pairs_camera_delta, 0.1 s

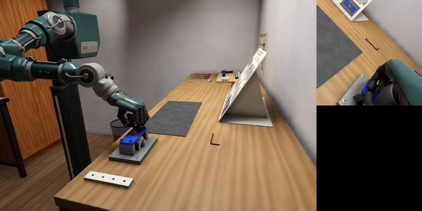R -70 76 667, 15 95 29, 99 -11 -13, 0, tips 17 36 106, 19 53 108, 6 44 71, -10 41 64, -21 39 58. Base. Camera 318, -6 -95 -30

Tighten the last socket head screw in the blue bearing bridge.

position x=-1 y=+2 z=+1 rotation rx=-0.1 ry=+4.7 rz=+1.7 thumb thumb_x=+1 thumb_y=+4 thumb_z=-2 index index_x=+1 index_y=-5 index_z=-2 middle middle_x=+0 middle_y=+0 middle_z=-1 ring ring_x=+0 ring_y=+0 ring_z=+0 little little_x=+0 little_y=+0 little_z=-1
